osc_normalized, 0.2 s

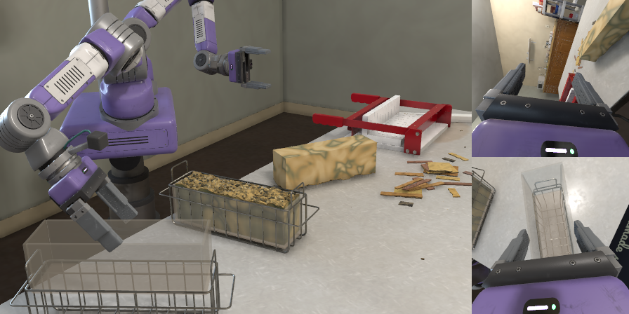R 34 -774 196, 60 -13 -79, -21 -98 1, 89. L 433 52 264, 72 -69 0, 0 0 -100, 94. Camera 122 -1645 629, 12 93 -35, 99 -14 -4

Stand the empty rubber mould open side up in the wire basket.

[0.006, 0.001, -0.045, 0.000, 0.000, 0.000, -0.70, 0.000, 0.000, 0.000, 0.000, 0.000, 0.000, -1.00]
